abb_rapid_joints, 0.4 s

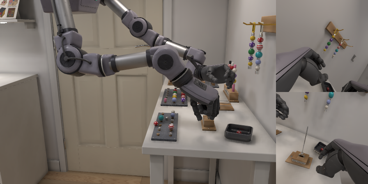R joints 10 18 89 22 -58 13, 555 -364 58, 8 21 -97, 98 -18 4, 10, tips 15 29 125, 22 64 125, 5 43 74, -11 40 66, -27 37 59. L joints 42 -17 27 100 -43 -51, 619 -186 142, 0 -98 -19, -95 6 -29, 21, tips 15 -29 125, 22 -65 126, 5 -65 125, -12 -65 122, -32 -65 109. Torso joints 620. Base. Camera 481 -1140 338, -17 95 -25, 99 17 -2
T_ROB_R: MoveAbsJ [9.6,17.9,89.4,22.2,-58.1,13.5], vmax, fine, tool0;
T_ROB_R: g_MoveTo 10.0;
T_ROB_R: Set_thumb [14.7,28.9,124.8];
T_ROB_R: Set_index [22.0,64.5,125.4];
T_ROB_R: Set_middle [5.0,43.4,74.2];
T_ROB_R: Set_ring [-11.3,40.4,66.2];
T_ROB_R: Set_little [-27.0,37.3,59.2];
T_ROB_L: MoveAbsJ [41.9,-17.4,26.9,100.3,-43.2,-50.9], vmax, fine, tool0;
T_ROB_L: g_MoveTo 20.7;
T_ROB_L: Set_thumb [15.3,-29.0,124.7];
T_ROB_L: Set_index [22.0,-64.8,125.5];
T_ROB_L: Set_middle [5.0,-64.7,125.4];
T_ROB_L: Set_ring [-12.4,-65.1,121.8];
T_ROB_L: Set_little [-31.9,-65.2,109.3];
Set_torso [620.5];
Set_base [0.0,0.0,0.0];

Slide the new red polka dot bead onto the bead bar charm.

T_ROB_R: MoveAbsJ [0.0,15.6,99.1,8.7,-57.2,36.6], vmax, fine, tool0;
T_ROB_R: g_MoveTo 10.2;
T_ROB_R: Set_thumb [14.8,29.6,124.8];
T_ROB_R: Set_index [21.9,64.5,125.4];
T_ROB_R: Set_middle [5.0,43.4,74.3];
T_ROB_R: Set_ring [-11.4,40.4,66.3];
T_ROB_R: Set_little [-27.3,37.4,58.6];
T_ROB_L: MoveAbsJ [41.9,-17.5,27.0,100.3,-43.1,-50.9], vmax, fine, tool0;
T_ROB_L: g_MoveTo 20.4;
T_ROB_L: Set_thumb [15.3,-29.9,124.2];
T_ROB_L: Set_index [22.0,-64.7,125.1];
T_ROB_L: Set_middle [5.0,-64.8,125.4];
T_ROB_L: Set_ring [-12.6,-65.1,121.8];
T_ROB_L: Set_little [-31.8,-65.5,109.3];
Set_base [0.0,-0.1,0.0];
